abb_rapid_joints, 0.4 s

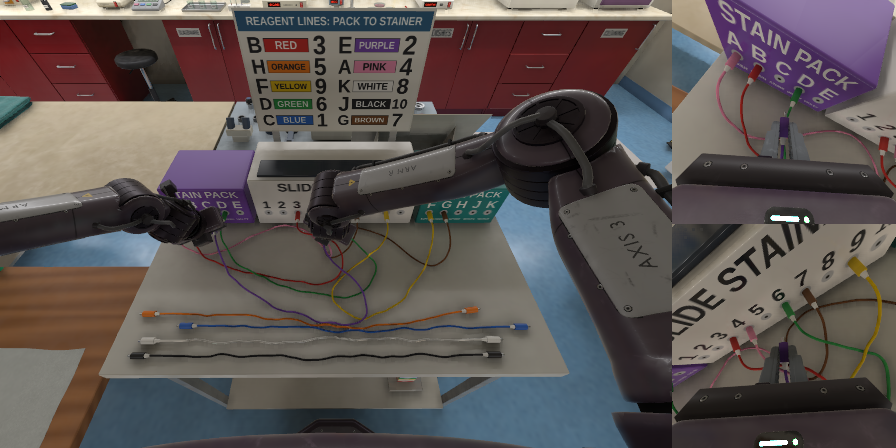R joints 98 2 -127 82 -49 -22 19, 597 17 86, 57 2 -82, -37 -89 -27, 12. L joints 96 59 -123 99 -35 -25 -33, 595 318 87, 57 5 -82, 35 -92 19, 12. Torso joints 816. Base. Head 0 50. Camera 134 3 663, 64 0 -77, 0 -100 0
T_ROB_R: MoveAbsJ [98.3,1.7,-126.6,82.5,-48.7,-22.0,18.6], vmax, fine, tool0;
T_ROB_R: g_MoveTo 12.2;
T_ROB_L: MoveAbsJ [96.0,58.5,-123.3,98.9,-35.0,-24.8,-32.7], vmax, fine, tool0;
T_ROB_L: g_MoveTo 12.2;
Set_torso [816.5];
Set_base [0.0,0.0,0.0];
Set_head [-0.1,50.1];

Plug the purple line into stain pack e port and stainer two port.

T_ROB_R: MoveAbsJ [91.7,-6.2,-124.4,70.0,-35.8,-20.4,-1.0], vmax, fine, tool0;
T_ROB_R: g_MoveTo 0.1;
T_ROB_L: MoveAbsJ [93.7,56.3,-125.2,93.8,-23.3,-13.1,-49.5], vmax, fine, tool0;
T_ROB_L: g_MoveTo 0.0;
Set_torso [818.3];
Set_base [-0.1,0.1,0.0];
Set_head [0.1,50.0];
